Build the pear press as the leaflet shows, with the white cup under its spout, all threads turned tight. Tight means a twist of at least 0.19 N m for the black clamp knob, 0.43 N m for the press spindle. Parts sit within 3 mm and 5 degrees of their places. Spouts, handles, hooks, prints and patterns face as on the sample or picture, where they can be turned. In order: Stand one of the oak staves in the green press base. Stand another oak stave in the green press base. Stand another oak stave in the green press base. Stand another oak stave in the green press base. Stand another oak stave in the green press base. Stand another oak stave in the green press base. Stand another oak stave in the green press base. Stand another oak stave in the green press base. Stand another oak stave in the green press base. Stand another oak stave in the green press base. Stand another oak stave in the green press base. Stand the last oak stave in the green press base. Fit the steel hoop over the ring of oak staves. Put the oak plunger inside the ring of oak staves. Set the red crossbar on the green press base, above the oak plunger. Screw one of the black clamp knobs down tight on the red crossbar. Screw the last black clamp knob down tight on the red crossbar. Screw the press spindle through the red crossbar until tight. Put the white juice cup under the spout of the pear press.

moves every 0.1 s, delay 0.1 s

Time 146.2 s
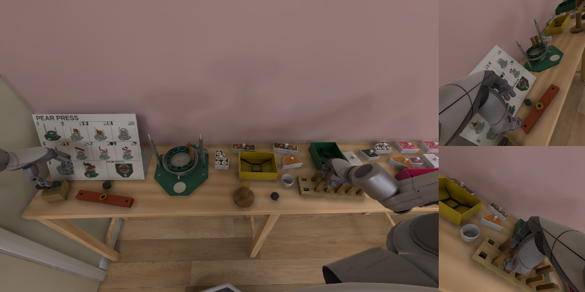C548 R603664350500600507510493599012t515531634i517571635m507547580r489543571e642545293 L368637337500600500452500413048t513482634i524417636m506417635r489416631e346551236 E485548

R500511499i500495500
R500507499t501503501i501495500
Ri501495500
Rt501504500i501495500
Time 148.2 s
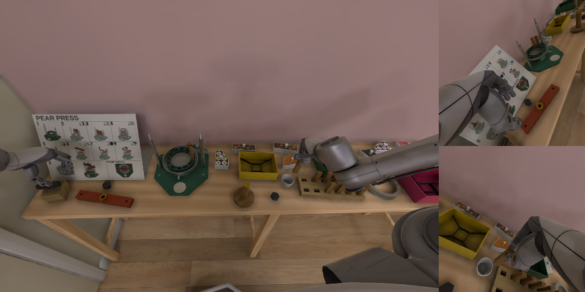C548 R574647364501600507517493598000t517538634i517559635m507548569r489545561e633545309 L368637337500600500452500413048t513482634i524417636m506417635r489416631e346551235 E485548

R452477523500504500500t504533485e467501539
R452477523500504499500t504533484
R452477523501504499500t504533484
R451478521501504500500t504533484
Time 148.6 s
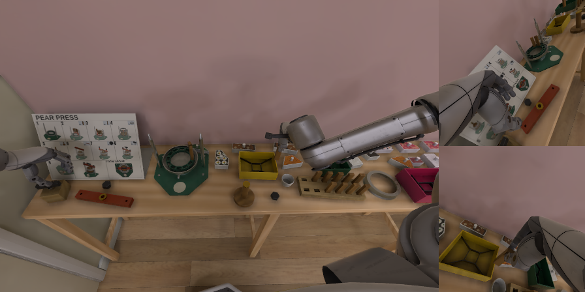C548 R554637374502600506523493597000t517538634i517559635m507548568r489547560e620544324 L368636337500600500452500413048t513482634i524417636m506417635r489416631e346550235 E485548

R450481520500505500500t504533485e457500535
R448483518500505500500t504533485i507467482e450498535
R447486517500505500500t504533485
R446489515501505500500t504533485
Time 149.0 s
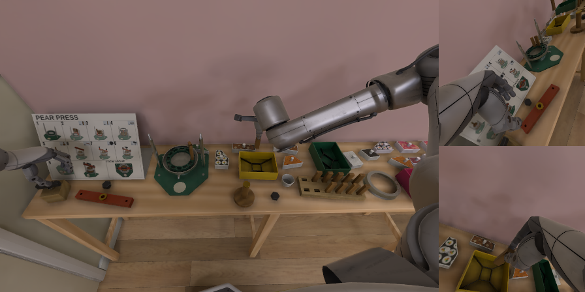C548 R533630382502600506529493595000t517538634i518559635m507548568r489547560e602545337 L368637336500600500452500413048t513482634i524417636m506417635r489416631e346551235 E485548

R445492513501505500500t504533485
R445494510500504500500t504533485e444505522
R444496509500504500500t504533485e440504519
R444498508501504500500t504533485e441507516
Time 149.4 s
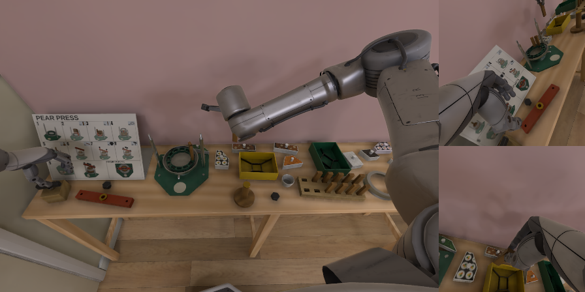C549 R511627388503600506536494593000t517538634i518559635m507548568r489547560e580546346 L368637336500600500452500413048t513482634i524417636m506417635r489416631e347550235 E485548

R444498507501504500500t504533485e441510512
R444499507501504500500t504533485e439510508
R444499507500504500500t503533485e439510503 Le500505503
R446500507500504500500t503533485e441511499
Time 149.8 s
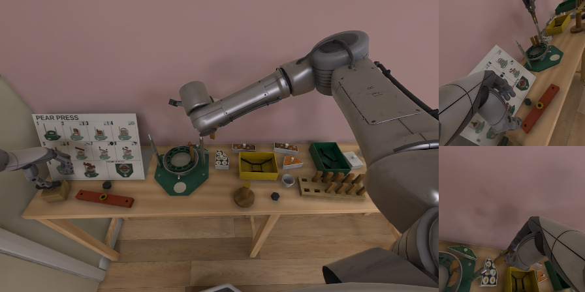C549 R490627391504600506541493591000t517538634i518559635m507548568r489547560e562549349 L368637336500600500452500413048t513482634i524417636m506417635r489416631e347550235 E485548

R448503507501503500500t503533485e443512495
R456512506501502501500t503533485e449516493 Le500499504
R469525504501502501500t503533485
R484537502501502501500t503533485
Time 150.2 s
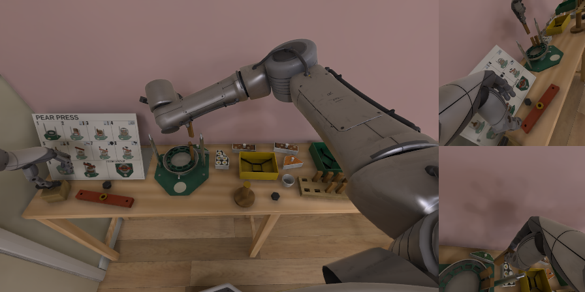C549 R467631394504600505545493589000t517538634i518559635m507548568r489547560e536556347 L369637336500600500452500412048t513482634i524417636m506417635r489416631e347550235 E485548

R496543501501502500500t503533485
R502539500t503533485
R503528499t503533485e493519494
R502515499501500501500t503533485e493510497
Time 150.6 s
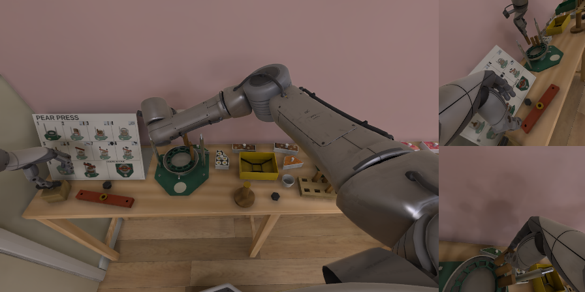C549 R464647395505600505547493588000t517538634i518559635m507548568r489547560e530567344 L369637336500600500452500413048t513482634i524417636m506417635r489416631e347550235 E485548

R502507499t503533485
Rt503533485
Rt503533485
Rt503533485
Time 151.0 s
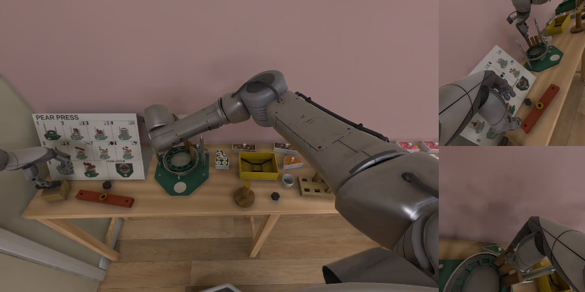C548 R464649395504600506548493588000t517538634i518559635m507548568r489547560e530567344 L369637336500600500452500413048t513482634i524417636m506417635r489416631e347550235 E485548

Rt503533485
R502499499t503533485
Rt503533485
Rt503533485
R501499500t503533485
Rt503533485
Rt503533485
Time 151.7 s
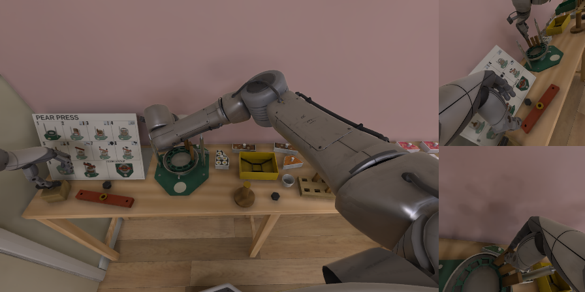C549 R464650395504600506548493588000t517538634i518559635m507548568r489547560e530568344 L369637336500600500452500413048t513482634i524417636m506417635r489416631e347550235 E485548

Rt503533485
Rt503533485
Rt503533485
Rt503533485
Rt503533485
Rt503533485
Rt502533485
Rt502533485
Rt502533485
Rt502533485
R503501499500500502500t502533485
R504502498500501504500t502533485
R505504498500501504500t502533485
R504504499t502533485
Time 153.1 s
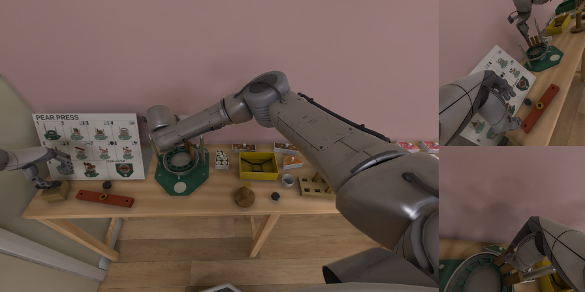C549 R464650395501600506548494587000t517538634i518559635m507548568r489547560e532568344 L369637336500600500452500413048t513482634i524417636m506417635r489416631e347550235 E485548

R502506500t502533485
R501506499t502533485
R501505499t502533485
R501504499t502533485
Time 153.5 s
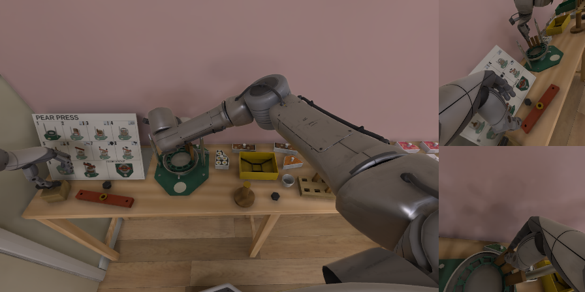C549 R465653395500600506549495587000t517538634i518559635m507548568r489547560e532570344 L369637336500600500452500413048t513482634i524417636m506417635r489416631e347550235 E485548

R502505499t502533485
R502505499t502533485
Rt502533485
R501500499t502533485
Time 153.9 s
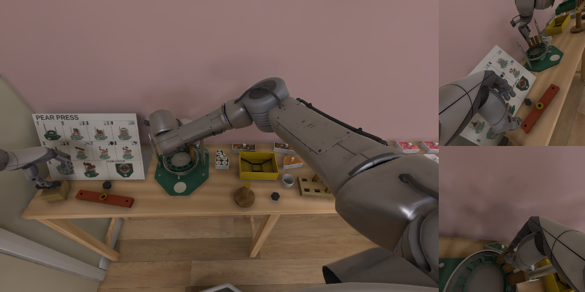C549 R465655395500600506549495587000t517538634i518559635m507548568r489547560e532572344 L369637336500600500452500413048t513482634i524417636m506417635r489416631e347550235 E485548

Rt502533485
Rt502533485
Rt501529488i506471485
Rt500512496i502487495
Rt500499500i500501500
hold
R502499499i500501500
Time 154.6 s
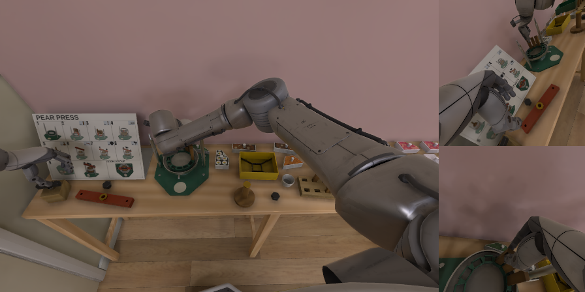C548 R465655395500600506549495587003t516536634i517561636m507548568r489547560e532572344 L369637336500600500452500413048t513482634i524417636m506417635r489416631e347550235 E485548

Rt500500499
R501498499t500499500i500502500
R501493499t499495500i499507500m500500502r500499502
R501486499t499491500i499512499r500498506
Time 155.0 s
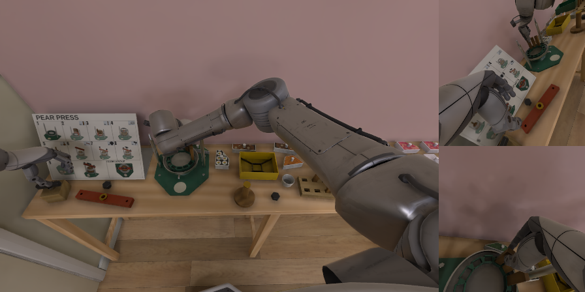C549 R465655395500600506549495587006t516534634i517564636m507548568r489547561e532571344 L369637336500600500452500413048t513482634i524417636m506417635r489416631e347550235 E485548

R504472499t499491500i499511500m500499507r500497507e504482505
R507459500500499500500t499496500m500499504r500498507e512473507
R519454502500498500500m500497505r500499505e522469510
R533458503500497500500m500498504e535469510
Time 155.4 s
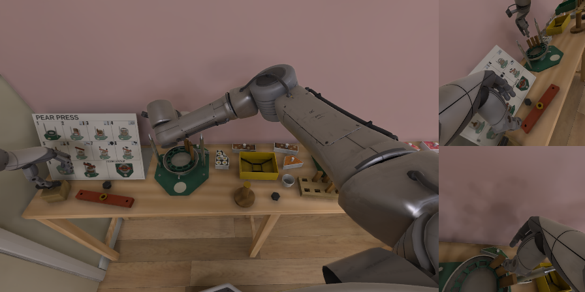C549 R466643395500600506548495588018t515526634i516575635m507547574r489544569e535565346 L369637336500600500452500413048t513482634i524417636m506417635r489416631e347550235 E485548

R547471504500497500500
R556483506500496500500m500500502r500500501
R561494507499496499500m500501502e554489501
R562498507499496499500e552489498
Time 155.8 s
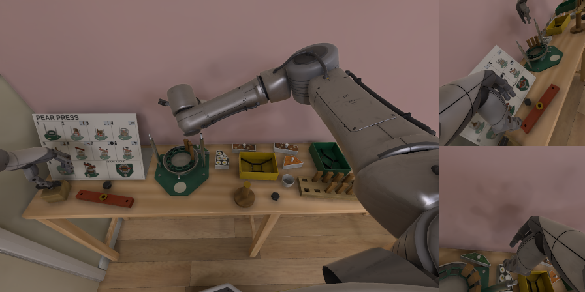C549 R488633398500600507542494590017t515527634i516575636m507545578r489543571e559554349 L369637336500600500452500413048t513482634i524417636m506417635r489416631e347550235 E485548

R561500506500496500500
R560500505500495500500m499501501
R561500504500495499500m499501501
R561501503500495499500e550493486
